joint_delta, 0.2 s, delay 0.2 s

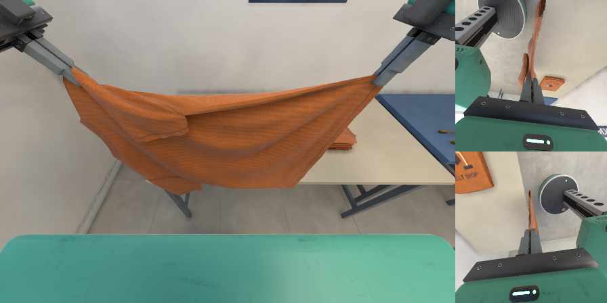R joints 113 64 -71 114 -54 111 -27, 419 -295 510, -1 20 -98, -100 0 1, 2. L joints 120 72 -81 114 135 -95 145, 418 286 512, 0 -50 -87, 100 -1 0, 2. Torso joints 673. Base. Head 0 53. Camera 129 0 656, 61 0 -80, 0 -100 0

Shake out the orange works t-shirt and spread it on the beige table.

R491506499510495492498498 L492507498510495507497498 B500500500
